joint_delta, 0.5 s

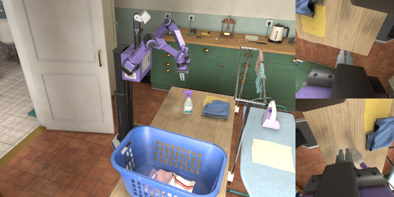R joints 148 -2 41 103 -21 -55 -16, 469 -2 1036, 20 0 -98, 98 0 20, 9. L joints 149 25 34 117 -40 -59 -17, 471 140 1036, 20 0 -98, -98 0 -20, 8. Torso joints 770. Base. Camera 845 -1914 2032, -29 80 -53, 94 34 -1

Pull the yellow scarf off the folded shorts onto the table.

R386363402383339681545491 L383421421419233716568492 B500500500
